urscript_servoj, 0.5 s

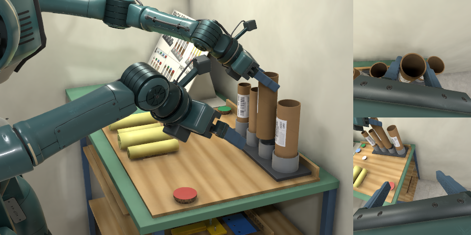R joints -3 66 7 117 -99 54 -15, 474 -328 261, 64 44 -64, 57 -82 1, 110. L joints 76 9 -86 63 31 -55 -115, 707 15 226, 78 -8 -62, -9 -100 1, 49. Torso joints 480. Base. Camera 265 -1173 656, 15 91 -38, 98 -17 -3
servoj([-0.0538, 1.1573, 0.1190, 2.0426, -1.7236, 0.9438, -0.2560]) # right
rq_move(0) # right
servoj([1.3292, 0.1613, -1.4944, 1.0936, 0.5497, -0.9595, -2.0096]) # left
rq_move(142) # left
set_torso([0.480])
set_base([0.000, 0.000, 0.0000])

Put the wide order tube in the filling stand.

servoj([-0.0548, 1.1565, 0.1200, 2.0420, -1.7219, 0.9434, -0.2582]) # right
servoj([1.3297, 0.1246, -1.4920, 0.9982, 0.5652, -0.9038, -2.0507]) # left
rq_move(153) # left
